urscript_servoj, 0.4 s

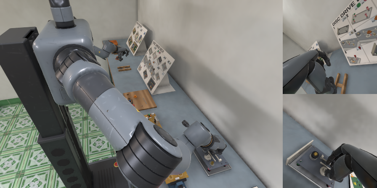R joints 43 80 -87 106 7 -30 95, 551 -321 73, 6 0 -100, 100 0 6, 13, tips 16 31 123, 25 60 125, 6 61 125, -13 42 58. L joints -55 68 12 112 -12 -36 97, 359 619 150, 20 28 -94, -74 -59 -33, 20, tips 17 -21 108, 26 -71 109, 6 -44 74, -13 -40 66. Torso joints 769. Base. Camera 132 -642 714, 23 77 -60, 96 -29 0
servoj([0.7471, 1.4012, -1.5202, 1.8478, 0.1246, -0.5213, 1.6495]) # right
rq_move(221) # right
set_thumb([0.016, 0.031, 0.123]) # right
set_index([0.025, 0.060, 0.125]) # right
set_middle([0.006, 0.061, 0.125]) # right
set_ring([-0.013, 0.042, 0.058]) # right
servoj([-0.9682, 1.1867, 0.2137, 1.9490, -0.2081, -0.6337, 1.6867]) # left
rq_move(203) # left
set_thumb([0.017, -0.021, 0.108]) # left
set_index([0.026, -0.071, 0.109]) # left
set_middle([0.006, -0.044, 0.074]) # left
set_ring([-0.013, -0.040, 0.066]) # left
set_torso([0.769])
set_base([0.000, 0.000, 0.0000])

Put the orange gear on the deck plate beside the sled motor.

servoj([0.7795, 1.4435, -1.5246, 1.9008, 0.1781, -0.5356, 1.6142]) # right
rq_move(220) # right
set_thumb([0.017, 0.032, 0.123]) # right
set_index([0.025, 0.061, 0.125]) # right
set_middle([0.006, 0.062, 0.125]) # right
set_ring([-0.013, 0.040, 0.065]) # right
servoj([-0.9671, 1.1869, 0.2128, 1.9488, -0.2079, -0.6341, 1.6866]) # left
rq_move(201) # left
set_thumb([0.017, -0.022, 0.108]) # left
set_middle([0.006, -0.044, 0.075]) # left
set_ring([-0.013, -0.041, 0.066]) # left
set_base([0.000, 0.000, 0.0005])
